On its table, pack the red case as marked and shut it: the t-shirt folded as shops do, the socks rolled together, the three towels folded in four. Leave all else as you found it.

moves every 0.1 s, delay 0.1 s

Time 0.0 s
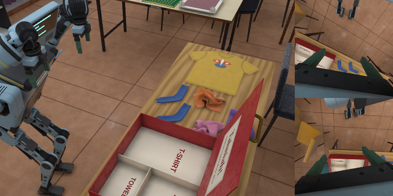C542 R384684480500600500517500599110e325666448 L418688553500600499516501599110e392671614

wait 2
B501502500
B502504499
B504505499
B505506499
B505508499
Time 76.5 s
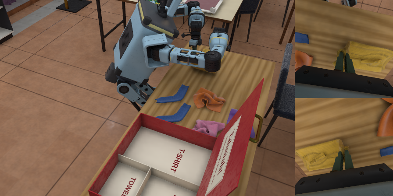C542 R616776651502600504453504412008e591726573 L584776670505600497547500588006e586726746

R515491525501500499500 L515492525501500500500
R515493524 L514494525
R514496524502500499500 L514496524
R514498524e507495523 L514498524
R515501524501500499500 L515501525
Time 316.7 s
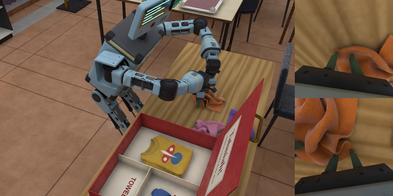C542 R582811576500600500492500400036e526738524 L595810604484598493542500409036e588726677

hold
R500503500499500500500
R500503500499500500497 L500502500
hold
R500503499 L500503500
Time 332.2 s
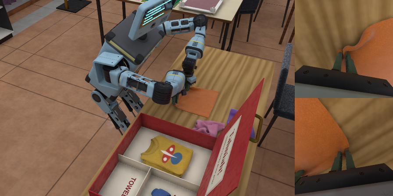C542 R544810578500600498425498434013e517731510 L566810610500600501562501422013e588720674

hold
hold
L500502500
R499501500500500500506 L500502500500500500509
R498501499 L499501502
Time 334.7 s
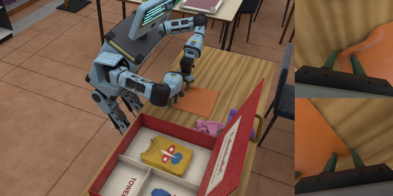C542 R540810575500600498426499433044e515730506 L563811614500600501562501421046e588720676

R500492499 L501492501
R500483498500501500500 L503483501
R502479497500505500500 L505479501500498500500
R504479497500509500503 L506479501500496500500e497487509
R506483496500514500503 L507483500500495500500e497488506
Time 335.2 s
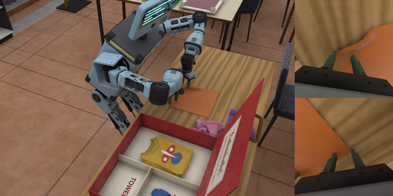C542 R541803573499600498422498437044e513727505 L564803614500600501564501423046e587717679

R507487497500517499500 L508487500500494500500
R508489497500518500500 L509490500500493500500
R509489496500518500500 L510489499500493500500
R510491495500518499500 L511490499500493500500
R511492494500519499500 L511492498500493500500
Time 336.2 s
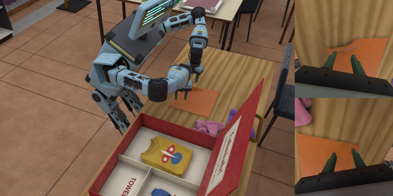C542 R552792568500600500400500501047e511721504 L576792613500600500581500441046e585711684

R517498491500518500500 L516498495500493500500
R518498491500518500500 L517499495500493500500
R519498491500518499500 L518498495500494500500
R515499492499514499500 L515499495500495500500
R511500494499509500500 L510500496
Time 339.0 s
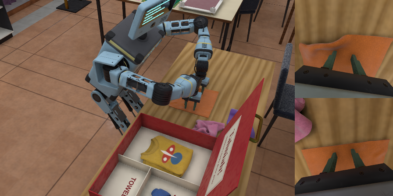C542 R567810564500600500405500530044e517732509 L585810602500600500587500451046e588721671

R500503500 L500503500
R500502500 L500503500
R500502500 L500503500
R500503500 L500502500500500500497
R500503500 L500503500500500500509
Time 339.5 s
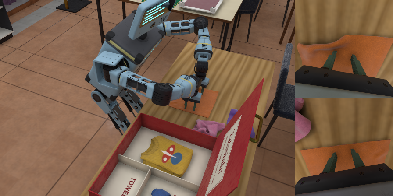C542 R567811564500600500405500530044e517732509 L585811602500600500587500451046e588722671

R500503500
hold
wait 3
R500502500500500500495 L500502500500500500494
hold
R500503500
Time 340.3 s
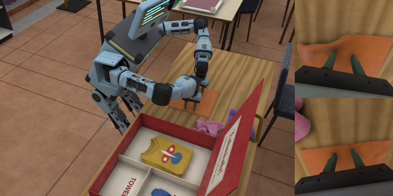C542 R567811564501600500405501530043e517732509 L585811602500600500587500451039e588722670

R500503500500500501497 L500503501
hold
R499502500
R499502500500500500497 L500502500500500500495
R500503500
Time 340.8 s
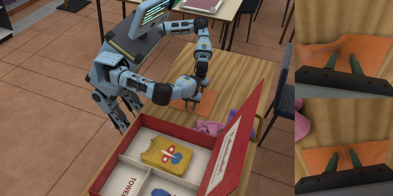C542 R567811564500600500405501530036e517732510 L585811602500600500587500451039e588722671

R500503500500500500497 L500503501500500500497
R500502500501500501490
R500502500501500501497 L500502501500500500497
R500503499500500500500
L500503500
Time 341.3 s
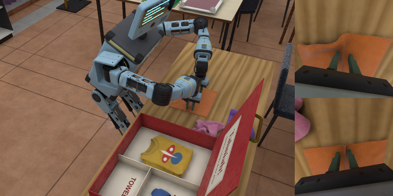C542 R567811565500600500405500530024e517733509 L585811602500600499587499451028e588722671

hold
hold
hold
hold
hold
hold
hold
hold
L500502501
hold
hold
L500503500
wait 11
L500502500
hold
hold
L500503500
hold
hold
hold
hold
hold
hold
hold
L500502500
hold
hold
L500503500
hold
hold
hold
hold
hold
hold
L500502500
hold
hold
R499503500500500501495 L500503500500500500494
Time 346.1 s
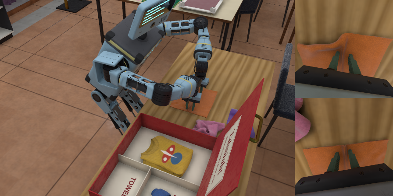C542 R567811565501600500405501530028e517733509 L585811602500600499587499451028e588722671

hold
R500503499500500500497
hold
R500503500500500500497 L500502501501500501495
hold
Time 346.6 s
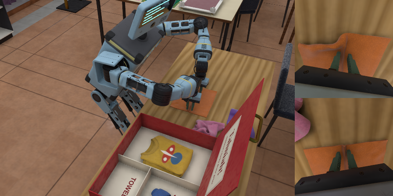C542 R567811565501600500405501530017e517733509 L585811602500600500587500451017e588722671

R500503500500500501497 L500503500500500500497
hold
R499503500500500500496 L500503501500500500496
hold
hold
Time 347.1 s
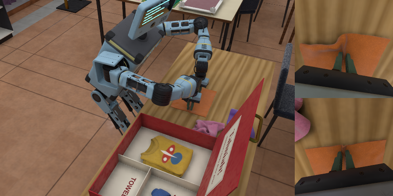C542 R567811565501600500405501530012e517733509 L585811602500600500587500451012e588722671

hold
R500503499500500501496 L501502500500500500496
hold
L501503500
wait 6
L501502501
R500503499
L501503500
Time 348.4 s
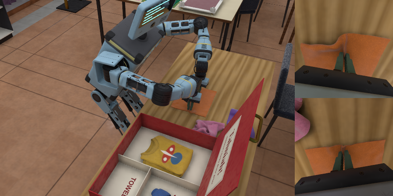C542 R567811565500600500405500530007e517733509 L585811602500600499587500451007e588722671

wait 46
L501502500
hold
hold
hold
R500498499 L501497500
R501492499 L502491500
R502483499 L502483499
R502475499 L502476499500501500495
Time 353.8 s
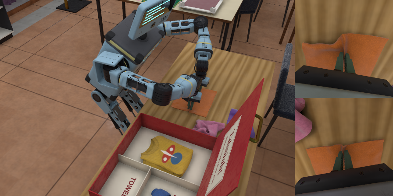C542 R568809564500600500405500530006e517732509 L585808602500600500587500451006e588722671

R503473499 L503473499
R502474499 L503473499
R503473499 L503473498
R503473499 L503474498
R503473499 L502474498
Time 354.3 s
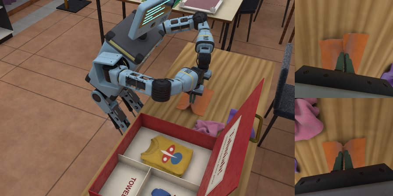C542 R569794564500600500405500530006e516725508 L587793601500600499587500450004e587715674

R502474499 L503474499
R502474499 L503473499501500500500e496486502
R503474499 L503474499e495484499
R502480499 L501480499e496488500
R501486500 L501487499e498494501
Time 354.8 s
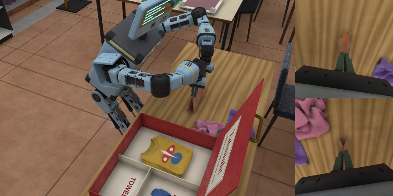C542 R570779563500600500405500530006e515718509 L588779600500600500587500450004e585708675

R501494500 L501493500
R501498500
hold
hold
hold
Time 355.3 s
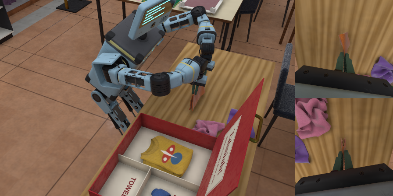C542 R571777563500600500405500530006e514716509 L588776600500600500587500450004e584706675

hold
hold
hold
hold
hold
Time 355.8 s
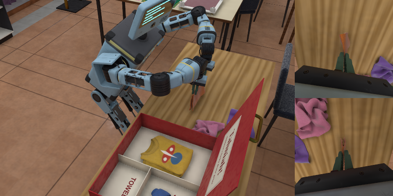C542 R571777563500600500405500530006e514716509 L588776600500600500587500450004e584706675

R500500500500501500500
hold
hold
hold
hold
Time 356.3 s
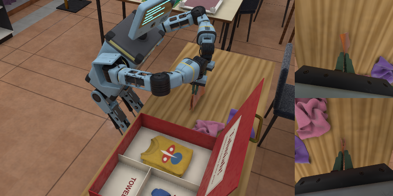C542 R571777563500600500405500531006e514716509 L588776600500600500587500450004e584706675

hold
hold
hold
hold
hold
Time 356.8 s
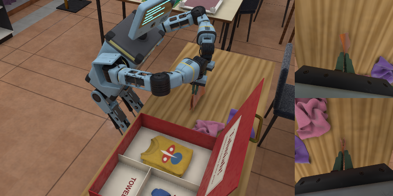C542 R571777563500600500405500531006e514716509 L588776600500600500587500450004e584706675

hold
R504502498 L504502497
R508505496 L509505495
R513509494 L513510492
R517512492 L517513490
R517515491 L517515491499499500500
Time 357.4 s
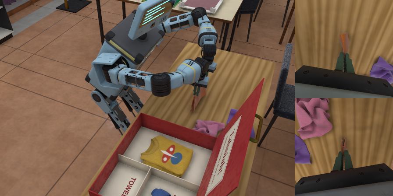C542 R574779561500600500405500531006e516717510 L592779598500600500587500450004e585708673

R516517491 L516516492
R515518493 L515518492500500500500
R514519493 L515520492
R514520492 L514521493
R514520492 L514520493
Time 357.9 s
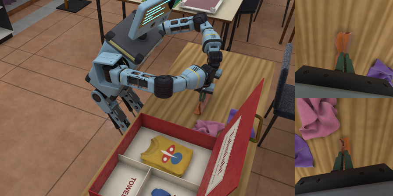C542 R583788557500600500405500531006e519724514 L601788594499600500587501451004e587715666

R514520493 L514519493
R515519493 L514519493
R515519492 L514519493
R515519493 L514519492
R515518492 L515519492
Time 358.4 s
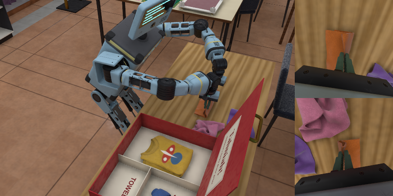C542 R591799553500600500405500531006e523731518 L609799590499600500587501450004e587723660

R515517492 L515517492
R512513494 L513513494
R508509496500500500506 L509509495500500500510
R506504497 L505505497500500500508
R504502499500500499510 L502502498500500499516
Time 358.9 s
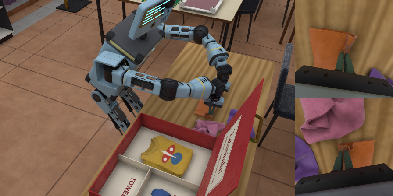C542 R598807550499600500405500531010e526738525 L616807586499600500587501451004e587730653

R504500499 L504500498
R505500497500500500506 L506500497500500500512
R507500496 L507500497
R509500496 L508500496
R510500496 L509500495
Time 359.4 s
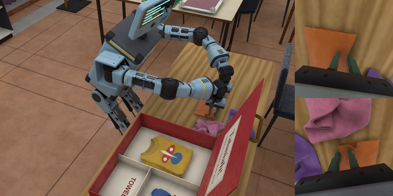C542 R601808548500600500405500531026e527739528 L619808585500600500587500450026e586731651

R510499496 L510500495
R510498495 L510498495
R509495495 L508495496
R504486498 L504487498
R500477500500500499504 L500477500500500500504
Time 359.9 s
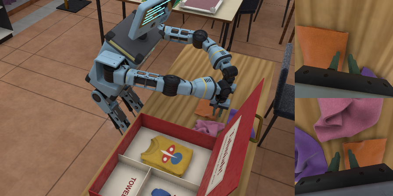C542 R606807546500600500405500531026e530740538 L624807583500600500587500450026e585733646

R493471503 L493470503
R488470506 L489470505
R491480504 L492481505
L497494502500500500500
hold
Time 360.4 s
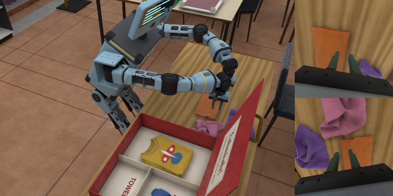C542 R603793547501600499405501531030e528732529 L621793584500600500587500450030e586725651

R500501500
hold
hold
hold
hold
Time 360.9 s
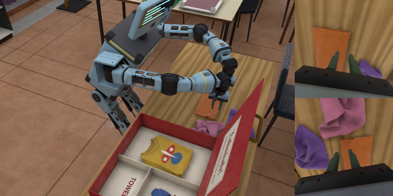C542 R603793547501600500405501531030e528732529 L621793584500600500587500450030e586725651

R495500504 L495500504
R488501509500500501500 L488500509
R481501514 L481500515500499500500e504489521
R476502519e490491482 L476502519e505487526
R474503520 L473503520500499500500
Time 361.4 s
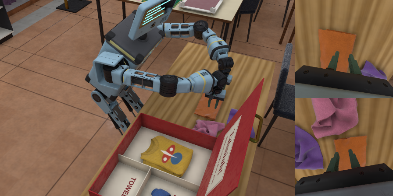C542 R597794552500600500405500531030e526731524 L615794589500600500587500451030e587722656

R474504520 L474504519500499500500
R474507520 L474506519500499501500
R476506519 L474506518500499501500
R475507519500499501500 L473507518500499500500
R475509520 L473508517500499500500
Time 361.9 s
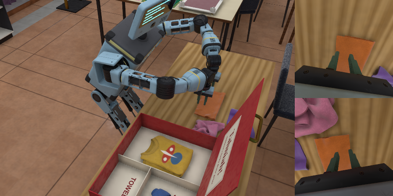C542 R582797563500600500405500531030e522728517 L600797599500600500588500453030e587718670

R475513521 L472512517
R475516520 L472516517e500501512
R482520515500500500500 L479520513e501504506
R489522508 L488522507e501507500
R496521503 L495521503
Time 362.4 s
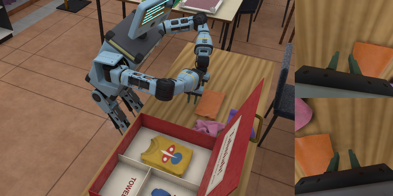C542 R570805573500600500405500530030e521730515 L586805607500600500589500454030e587719677

R500517500 L500516500
R502508500 L502508499
hold
L500500499
hold
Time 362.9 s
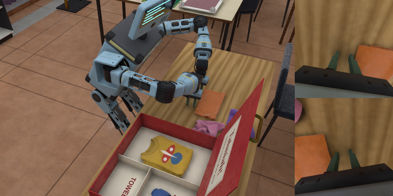C542 R570811573500600500405499530030e521734516 L586811607500600500589500454030e588722676

hold
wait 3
L500501500
R500501500
R501501499 L501501500
R502500499 L503501498
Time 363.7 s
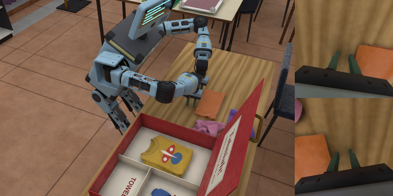C542 R570811573500600500405499530030e521734516 L586811607500600500589500454030e588722675

R504500498 L505501497
R504500498 L506501497
R504501498 L506501497
R504501498 L506501497
R504500498 L506501498
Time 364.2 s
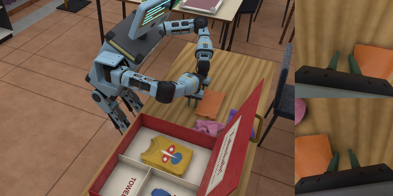C542 R572812572500600500405499530030e522734516 L589812605500600500589500453030e588723674

R504500498 L506501498
R504501498 L506501497
R505501498 L506501497
R505501498 L506501496
R504501498 L507501496
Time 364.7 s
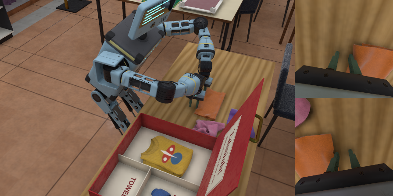C542 R574812571500600500405500530030e522735517 L591812604500600500589500454030e588724673

R504501498 L507501496
R505501497 L507501497
R504501498 L505501497
hold
hold
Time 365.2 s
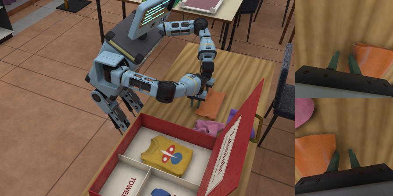C542 R576812570500600500405500530030e522735518 L594812603500600500589500454030e588725672

hold
R496499502 L494498503
R491496504500499500503 L487495507500501500500
R491491504500495500503 L488492506500505500500
R494487501500490500503 L493491503500510500503
R496486496500487500500 L497491500500515500500
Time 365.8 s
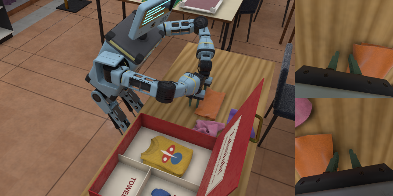C542 R573810571500600500404500527033e522734516 L591810604500600500587500451030e588723674

R497486492500484500503 L500491497500517500500
R498486489501483500500 L500491495500518500500
R498485487501483501500 L500492495500518500500
R498486486500483501500 L501493495500518500500
R498487487500483500504 L502495495500518500503
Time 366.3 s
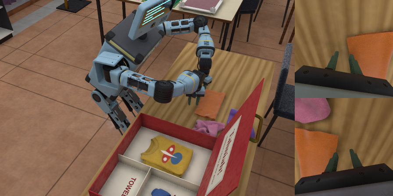C542 R572802566500600500400500497037e519730512 L590805603500600500567500426033e588721674

R499488488500483500500 L502497495500517500500e500496496
R499489489500483500500 L501498496500517500500
R500490491501484500500 L501498497500518500500
R501490491501484500503 L501499497500518500500
R501490490500484501500 L502499497500517500500
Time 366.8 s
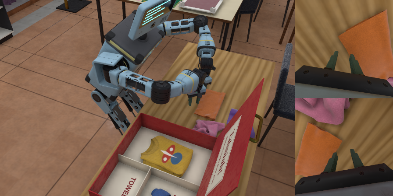C542 R571795560500600500406500465041e515727507 L591803600500600500538500408036e588721672

R501491490500484501500 L502499497500517500500
R502491491500484500500e496492497 L501499497500518500503
R502491491500484500503 L501499497500518500500
R502492491500484500500 L502499497500518500500
R503493490501484500500 L502500497500518500500
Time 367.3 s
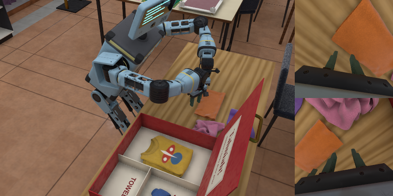C542 R573790554500600500422500438047e513724505 L592802599500600500505500400039e588721671

R503492490501484500500 L502499497500517500500
R503493491500484500503 L502499498500517500500
R504494492500484500500 L502500498500518500500
R504494492500485500500 L502500498500517500500
R503496493500488500500 L502500498500513500500
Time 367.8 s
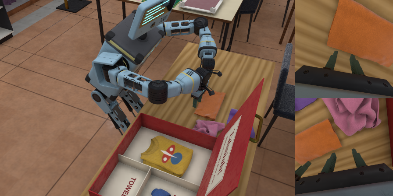C542 R574786549500600500444500417050e511723504 L593802597500600500470500404039e588723670

R502497495500492500500 L502500499500509500500
R502499497500496500500 L501500499500505500500
R501500499
hold
R500500501500500500500
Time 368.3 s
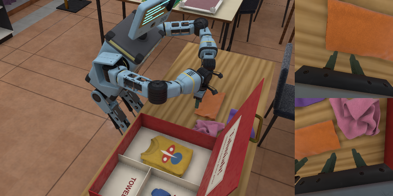C542 R576785547500600500456500410050e511723503 L594802597500600500456500410039e588723669

hold
R500500500
L499502498
L497506493
L497509491
L498511493e500504491
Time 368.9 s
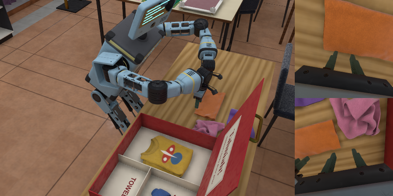C542 R576785547500600500456500410050e511723503 L593804595499600500456500410039e588724668

L499512496e500504494
L499512498e500506497
L500509499e500504499
Le500502500
hold
